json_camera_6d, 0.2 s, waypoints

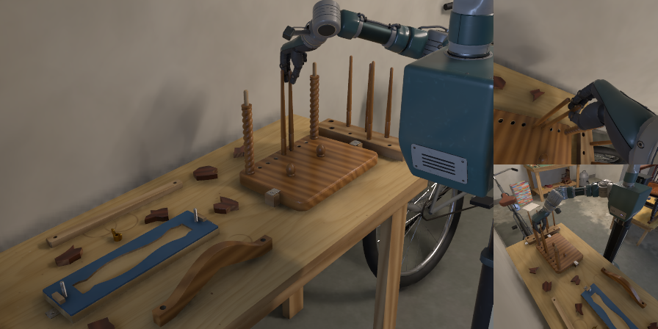R 123 -241 1548, -3 85 53, -54 -46 71, 0, tips 15 38 124, 24 54 126, 6 51 124, -9 40 59, -20 38 54. Base. Camera 1558, -5 -89 -46
{"arm": {"position": [0.123, -0.241, 1.548], "rotation": [-0.844, 0.264, -0.468, -0.536, -0.463, 0.706], "gripper": 0.000, "thumb": [0.015, 0.038, 0.124], "index": [0.024, 0.054, 0.126], "middle": [0.006, 0.051, 0.124], "ring": [-0.009, 0.040, 0.059], "little": [-0.020, 0.038, 0.054]}, "base": [0.000, 0.000, 0.000]}

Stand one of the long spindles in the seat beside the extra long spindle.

{"arm": {"position": [0.123, -0.239, 1.549], "rotation": [-0.844, 0.264, -0.467, -0.536, -0.463, 0.706], "gripper": 0.000, "thumb": [0.015, 0.040, 0.123], "index": [0.024, 0.053, 0.125], "middle": [0.006, 0.050, 0.124], "ring": [-0.010, 0.041, 0.058], "little": [-0.020, 0.038, 0.054]}, "base": [0.000, 0.000, 0.001]}
